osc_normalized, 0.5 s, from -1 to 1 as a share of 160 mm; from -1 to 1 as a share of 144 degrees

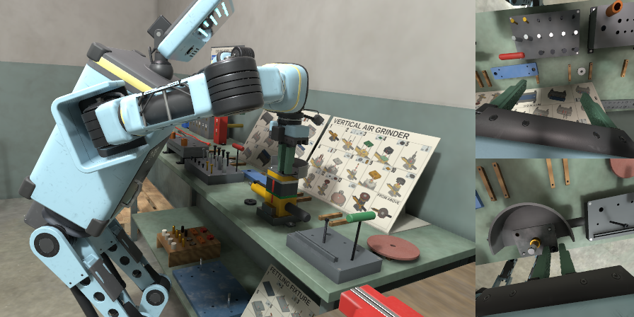R 490 -119 161, 0 -2 -100, 54 -84 1, 18. L 347 386 255, 2 1 -100, -21 98 0, 106. Base. Camera 379 -1048 407, -2 97 -24, 100 3 7

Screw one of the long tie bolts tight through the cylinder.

[0.001, -0.002, -0.002, 0.001, -0.003, -0.147, 1.00, 0.000, 0.000, 0.000, 0.000, 0.000, 0.000, -0.92, 0.000, 0.000, 0.000]
